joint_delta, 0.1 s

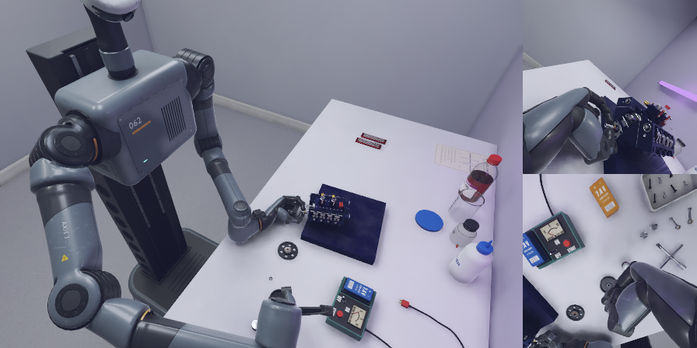R joints 47 46 -44 64 -88 89 -97, 562 -119 103, -39 82 -42, 17 -38 -91, 0, tips 24 43 81, 23 47 124, 6 44 75, -13 40 67. L joints -4 5 -38 100 98 95 -9, 490 178 40, 93 34 -15, 34 -94 -1, 0, tips 16 -32 107, 25 -54 109, 6 -44 67, -13 -42 60. Torso joints 649. Camera 672 -424 832, -35 61 -71, 87 50 0

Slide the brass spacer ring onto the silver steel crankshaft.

Rt501502500i500501500m500500500r500500500 L501499500500500500499501t500501500i500499500m500500500r500500501
